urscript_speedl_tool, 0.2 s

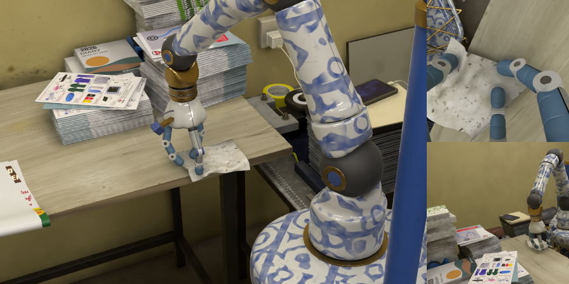R -87 873 1304, 2 100 -3, -39 3 92, 47, tips 0 -58 147, 22 -5 146, -12 7 146. Camera 1648, -2 54 84, 100 4 0

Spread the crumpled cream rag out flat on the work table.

speedl(in_tool([-0.009, 0.059, -0.004, 0.22, -0.01, 0.00]), a=5)
rq_move(168)
set_thumb([0.000, 0.000, 0.000])
set_index([0.000, 0.000, 0.000])
set_middle([0.000, 0.000, 0.000])
